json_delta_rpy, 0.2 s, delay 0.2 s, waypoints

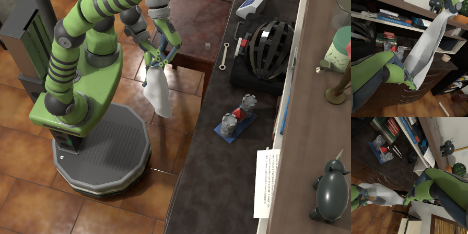R 484 -211 1555, -31 -44 -84, 94 -28 -19, 0, tips 16 32 146, 15 46 146, 6 37 69. L 438 -173 1367, 2 -71 -71, -100 -4 0, 0, tips 16 -28 147, 15 -43 144, 6 -36 76. Camera 739 -908 2548, -13 47 -88, 96 28 1

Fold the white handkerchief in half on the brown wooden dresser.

{"right": {"position": {"x": 0.0, "y": -0.3, "z": 0.0}, "rotation": {"roll": -0.2, "pitch": 0.1, "yaw": 0.4}, "thumb": {"thumb_x": 0.8, "thumb_y": 33.4, "thumb_z": -5.7}, "index": {"index_x": 7.0, "index_y": -34.3, "index_z": -21.4}, "middle": {"middle_x": 0.8, "middle_y": -0.2, "middle_z": -1.9}}, "left": {"position": {"x": 0.7, "y": 0.8, "z": 0.2}, "thumb": {"thumb_x": 1.0, "thumb_y": -33.5, "thumb_z": -5.2}, "index": {"index_x": 5.9, "index_y": 30.4, "index_z": -19.6}, "middle": {"middle_x": 0.4, "middle_y": -0.7, "middle_z": -7.9}}}
